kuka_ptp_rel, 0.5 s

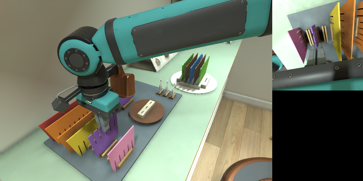R joints -13 8 95 0 77 117, 715 155 118, 0 -1 -100, 97 -24 0, 2. Camera 502 420 462, 31 -76 -57, -94 -34 -5

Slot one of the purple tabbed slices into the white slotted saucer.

PTP_REL {A1 1.27, A2 -1.11, A3 -9.47, A4 0.01, A5 10.58, A6 -1.33}
GRIP(0.1)
